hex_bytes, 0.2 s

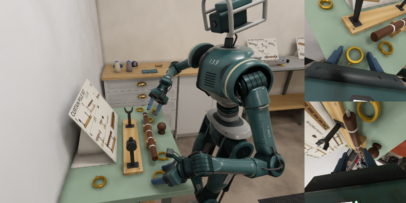R -4 507 934, -39 55 -74, 73 67 11, 46. L 24 589 550, -65 64 41, 54 -1 84, 72. Base. Camera 605, -1 43 90, 100 1 0

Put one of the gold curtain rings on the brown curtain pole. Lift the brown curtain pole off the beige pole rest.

8D983786480080080093F800800800800800800587800800800
